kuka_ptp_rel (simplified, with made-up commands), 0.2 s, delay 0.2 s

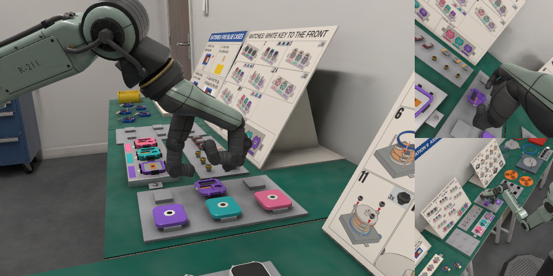R joints 4 13 95 17 -75 -27, 647 40 838, 0 0 -100, 91 41 0, 28, tips 22 23 129, 22 89 131, 8 53 90, -14 48 80. Torso joints 672. Camera 709 -461 1050, -12 95 -28, 99 12 -3

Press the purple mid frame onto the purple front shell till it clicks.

PTP_REL {A1 -0.29, A2 -0.16, A3 -0.97, A4 -0.08, A5 1.16, A6 -0.07}
GRIP(28.9)
